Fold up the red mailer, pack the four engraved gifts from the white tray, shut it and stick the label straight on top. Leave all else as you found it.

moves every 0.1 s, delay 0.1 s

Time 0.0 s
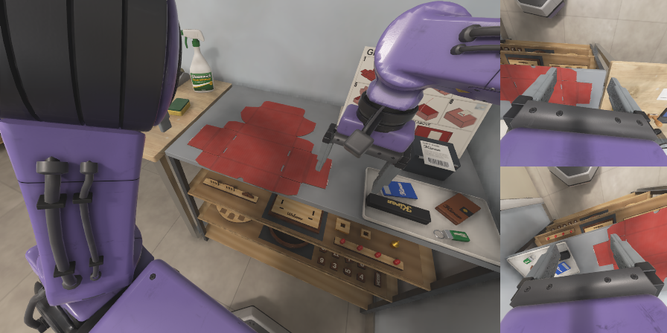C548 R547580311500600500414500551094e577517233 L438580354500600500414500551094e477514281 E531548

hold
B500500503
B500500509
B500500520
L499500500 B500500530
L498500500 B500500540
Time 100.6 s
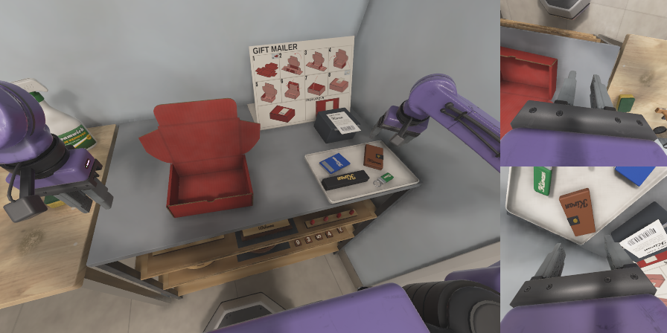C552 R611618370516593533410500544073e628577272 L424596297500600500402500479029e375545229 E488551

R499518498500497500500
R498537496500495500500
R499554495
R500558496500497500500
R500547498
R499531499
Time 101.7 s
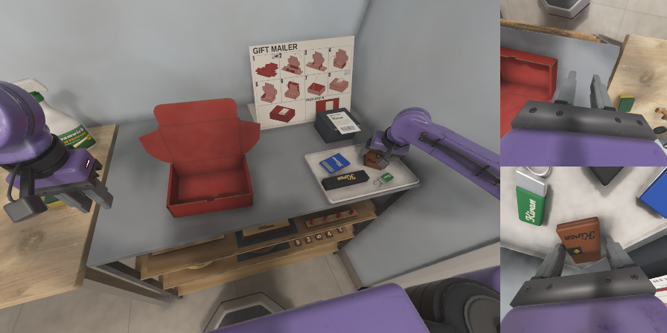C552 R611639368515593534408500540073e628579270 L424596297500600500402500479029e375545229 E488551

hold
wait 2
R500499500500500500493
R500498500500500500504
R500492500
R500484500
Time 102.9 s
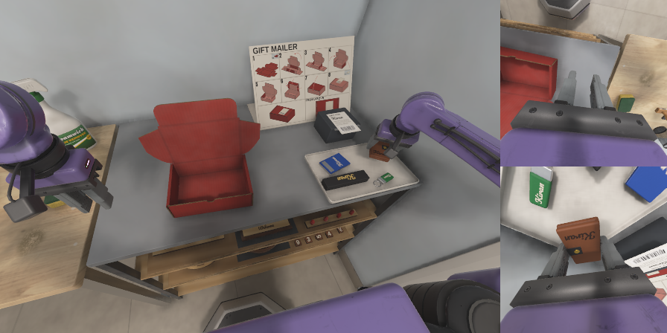C552 R611626368514593534408500540058e628578270 L424596297500600500402500479029e375545229 E488551

hold
hold
hold
hold
hold
R475498494501497500500
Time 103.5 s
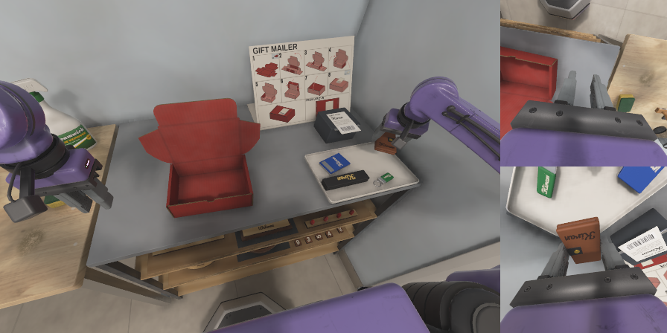C552 R611619368515593534408500540058e628578270 L424596297500600500402500479029e375545229 E488551

R450498487501494500500
R427497481500492500500
R418497478500491500500
R415497477499490500500
R416497477499490500500
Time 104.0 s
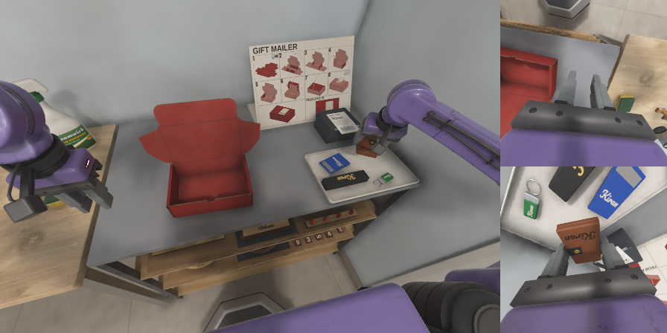C552 R590618363512593536405500533058e628577272 L424596297500600500402500479029e375545229 E488551

R415497477499490500500e487496532
R415497477500490500500e483497536
R415497476500490500500
R415497477500491501500
R415497477500491501500
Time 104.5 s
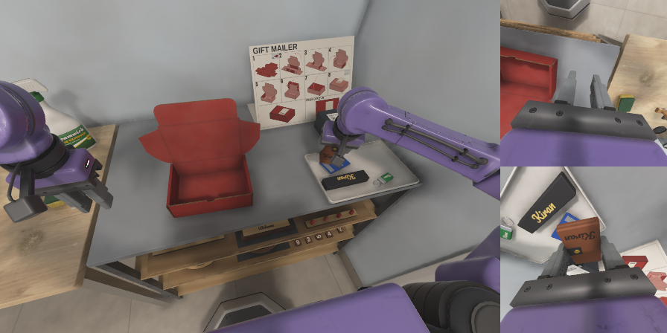C552 R558617355508593537402501520058e622576284 L424596297500600500402500479029e375545229 E488551

R416497477500491501500
R416497476500490500500e454488548
R416496477500490500500e448488547
R415496476500490500500e442488545
R415496477500490501500e436487541
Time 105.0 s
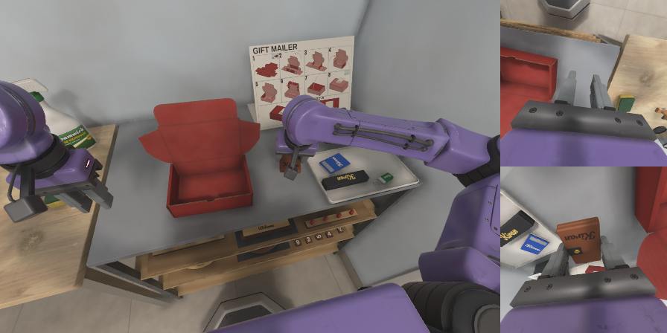C552 R526616346504593537400501508058e607571302 L424596297500600500402500479029e375545229 E488551

R414497478500490501500e432486536
R415498481500491501500e428489531
R414498484500491501500e423493526
R413498487500490501500e422494519
R412498489500490501500e421498513
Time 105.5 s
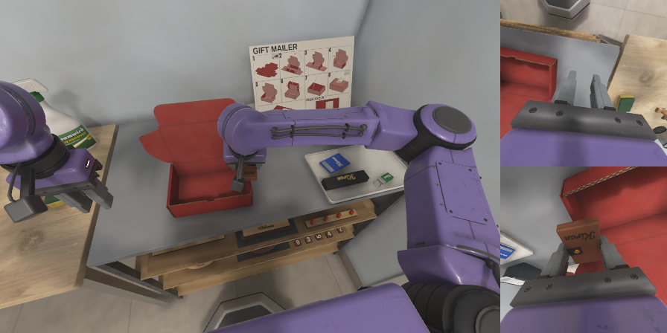C552 R494615339499593537400501496058e581566316 L424596297500600500402500479029e375545229 E488551

R414501490500490501500e422502507
R422514491500491501500e430512503
R435532492500493501500e441522500
R457554495501495501500e462534500
R477567498e480541501
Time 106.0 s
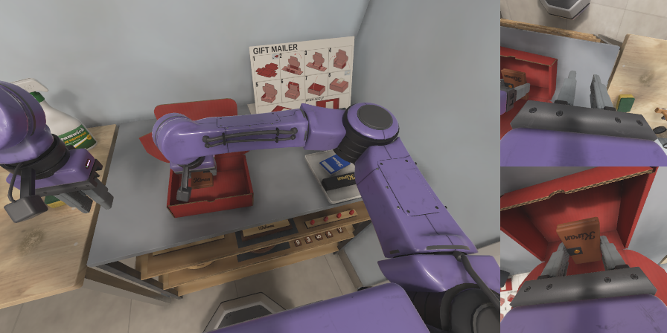C552 R464620335495593536401501485058e552568320 L424596297500600500402500479029e375545229 E488551

R491561500
R498545501
R501525501
R501512501
hold
